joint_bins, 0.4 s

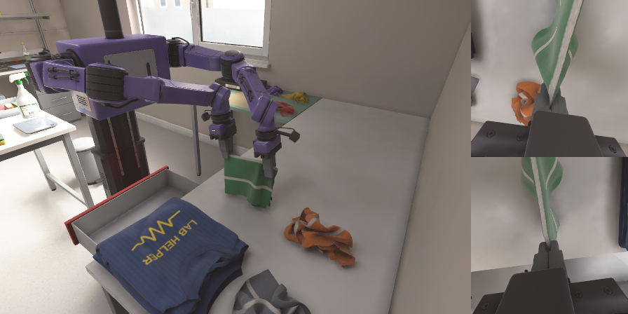R joints 94 1 72 82 -69 -85 104, 483 91 945, 17 1 -99, 6 -100 0, 6. L joints 88 13 76 54 -66 -82 -111, 662 98 933, 17 0 -99, -5 100 0, 7. Torso joints 815. Base. Camera 1010 -548 1416, -52 69 -50, 79 61 0

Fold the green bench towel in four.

130 138 138 135 143 115 107 19 138 132 127 135 145 113 152 0 130 128 128 128
